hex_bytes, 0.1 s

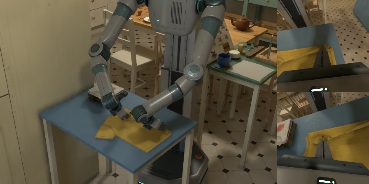R -59 1134 1739, 31 74 60, 57 36 -74, 4. L 137 1140 1628, 47 70 54, 75 0 -66, 3. Base. Camera 1977, 0 49 87, 100 -1 0

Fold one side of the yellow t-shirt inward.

800800800800800800F95800800800800800800FFF800800800
